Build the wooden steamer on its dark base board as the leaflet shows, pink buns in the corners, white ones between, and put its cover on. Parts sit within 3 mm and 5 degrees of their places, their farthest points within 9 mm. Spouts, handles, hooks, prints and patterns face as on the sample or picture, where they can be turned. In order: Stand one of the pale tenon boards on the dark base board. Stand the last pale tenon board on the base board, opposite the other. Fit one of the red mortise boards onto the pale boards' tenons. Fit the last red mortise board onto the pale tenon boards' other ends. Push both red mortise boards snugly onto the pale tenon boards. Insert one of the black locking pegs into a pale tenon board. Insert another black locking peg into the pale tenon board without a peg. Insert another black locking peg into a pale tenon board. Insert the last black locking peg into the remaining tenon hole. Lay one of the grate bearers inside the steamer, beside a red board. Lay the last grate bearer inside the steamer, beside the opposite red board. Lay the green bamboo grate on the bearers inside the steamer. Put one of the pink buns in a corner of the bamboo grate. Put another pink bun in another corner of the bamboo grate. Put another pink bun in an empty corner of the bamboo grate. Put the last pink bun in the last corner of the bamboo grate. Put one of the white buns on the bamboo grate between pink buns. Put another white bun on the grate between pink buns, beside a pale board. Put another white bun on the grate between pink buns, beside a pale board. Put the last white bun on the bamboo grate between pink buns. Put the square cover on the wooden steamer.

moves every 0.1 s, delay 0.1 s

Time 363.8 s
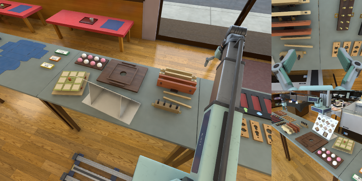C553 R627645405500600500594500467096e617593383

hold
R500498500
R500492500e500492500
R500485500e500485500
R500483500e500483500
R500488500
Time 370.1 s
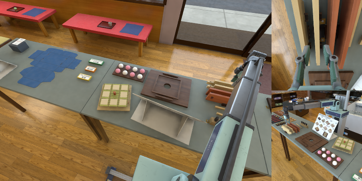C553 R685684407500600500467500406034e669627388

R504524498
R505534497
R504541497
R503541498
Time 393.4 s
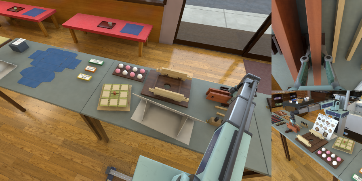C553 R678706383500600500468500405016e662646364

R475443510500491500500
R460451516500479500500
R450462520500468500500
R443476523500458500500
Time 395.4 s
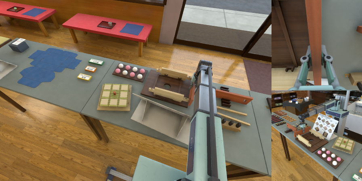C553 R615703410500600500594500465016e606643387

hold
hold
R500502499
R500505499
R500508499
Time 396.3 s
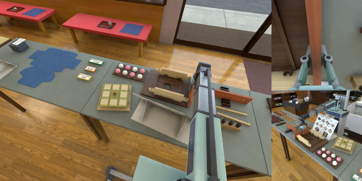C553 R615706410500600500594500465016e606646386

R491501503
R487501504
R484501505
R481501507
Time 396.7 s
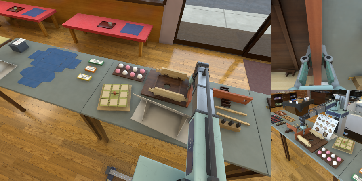C553 R611707411500600500594500465016e602646388

R479501508
R478501508
R478501508
R478501508
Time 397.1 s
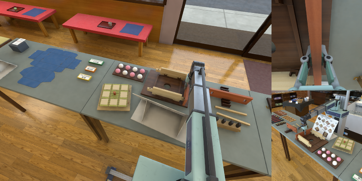C553 R605707413500600500594500465016e598646389

R480501508
R483501507
R487501505
R492501503
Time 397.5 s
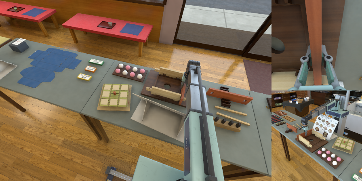C553 R599707415500600500594500465016e593646392

hold
hold
hold
R500500500
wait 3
R500500500500500500511
hold
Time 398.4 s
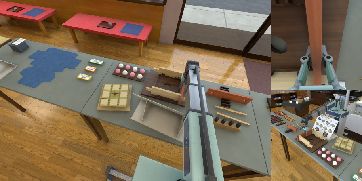C553 R598707416500600500594500465016e591646392

hold
hold
hold
R500495500
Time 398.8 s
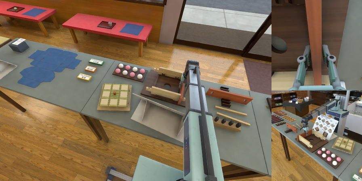C553 R598707416500600500594500465027e591646392

R500488500
R500473500
R500460500
R503457499
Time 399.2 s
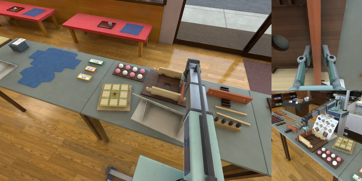C553 R598702416500600500594500465027e591643392

R508463498500501500500
R523474495500508500500
R539483492500518500500
R552491489500531500500
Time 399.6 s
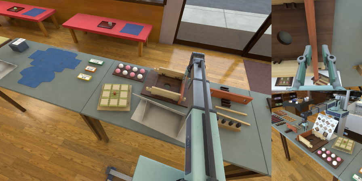C553 R602690415500600500592500461027e593632391

R557495488500541500507
R558498488500547500500
R557499488500550500500
R557499488500551500500
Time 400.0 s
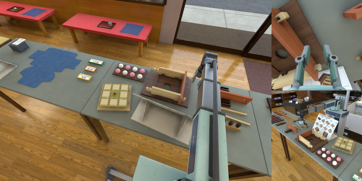C553 R620688411500600500566500425034e608630388

R557500488500552500500
R557501488500552500500
R557502488500552500500
R558504488500547499500
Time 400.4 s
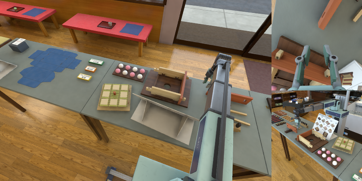C553 R638688407499600500514500401034e625630385

R558507488500541499500
R548510490500529499500
R534512493500517500500
R518510496
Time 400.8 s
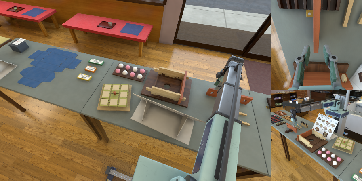C553 R656691403500600500471500404034e641632382

hold
hold
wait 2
R505501498
R511501496
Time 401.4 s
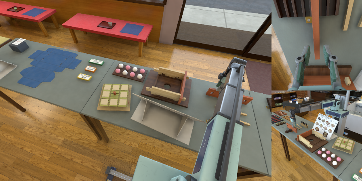C553 R659693403500600500468500405034e645634382

R522503493
R531504490
R540507487
R546511485
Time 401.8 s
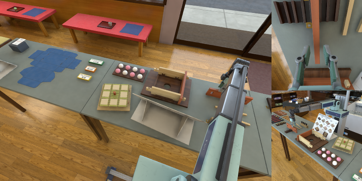C553 R664693401500600500468500405034e650635380

R545519485
R541527486
R528533491
R517534494
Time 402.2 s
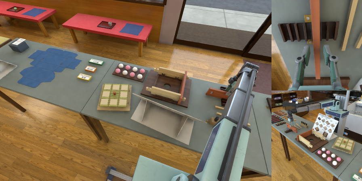C553 R678699396499600500468500405034e663639377

R506529498
R502520499
R500512500
R500505500
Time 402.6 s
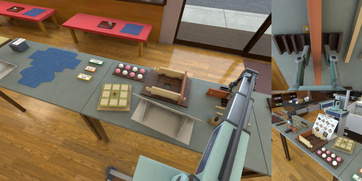C553 R683708394500600500468500405034e667648376

hold
hold
R500500500500500500466
hold
hold
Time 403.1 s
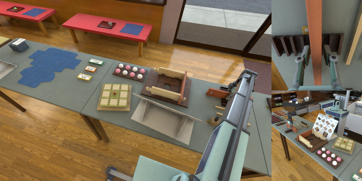C553 R683710394500600500468500405034e667649376

hold
hold
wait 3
R500492500
R500483500
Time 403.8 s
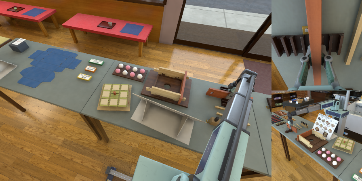C553 R683710394500600500468500405016e667649376

R498465500
R494449501500498500500
R483439505500496500500
R470436509500492500500
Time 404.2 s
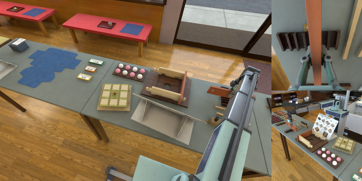C553 R682701394500600500468500405016e666641375

R452446514500488500500
R438459518500483500500
R426475522500479500500
R420486524500475500500
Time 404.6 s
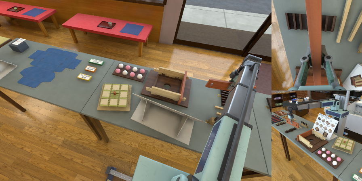C553 R669683398500600500479500402016e654625378

R416494525500473500500
R415498525500472500500
R415500525500472501500
R415500525500472501500
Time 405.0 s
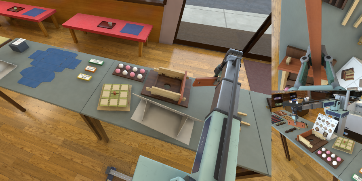C553 R643679407501600500508500400016e630622385

R415500525500472501500
R414499525500473500500
R414499525500473500500
R415499525500472500500
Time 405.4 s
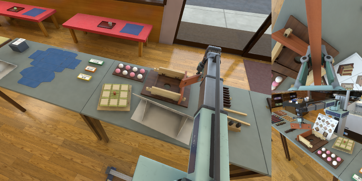C553 R615679415500600500539500408016e606622392

R415500525500472501500
R415500525500472501500
R415500525500472501500
R415500525500472501500
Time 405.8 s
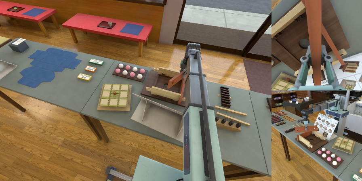C553 R588679423500600500566500424016e582622399

R415500525500473501500
R415500525500475500500
R415504525500478500500
R417510524500482500500
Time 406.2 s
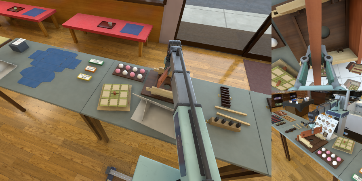C553 R560679432500600500585500448016e559622407

R428522521500487501500
R442534517500491501500
R464547511
R481553505
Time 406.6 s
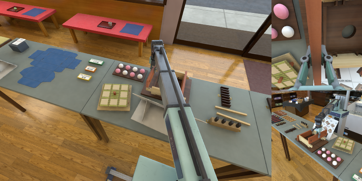C553 R534687440500600499593499464016e535631416

R494548501
R498536500
R500520500
R500509500
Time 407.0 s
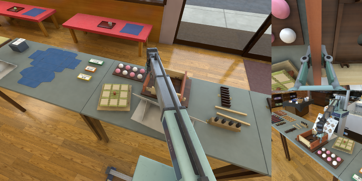C553 R531701440500600499594500465016e533641416

hold
hold
R500502500
R500504500
R500507500
